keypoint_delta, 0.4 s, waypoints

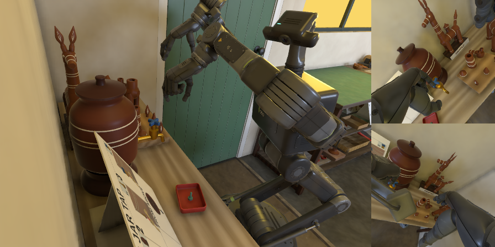R 1 255 885, 0 100 0, -98 0 -20, 96, tips 15 -12 123, 21 106 124, 4 106 125, -13 107 122, -28 104 102. L 0 338 711, -1 100 0, 97 1 23, 25, tips 16 -19 124, 15 -75 125, 6 -43 74, -10 -41 66, -21 -39 59. Camera 596, 5 52 85, 100 -9 0

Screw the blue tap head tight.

R500500500499501500499500500 L536485520498499499506500501t500500500i500499500m500500500r500500500l500500500
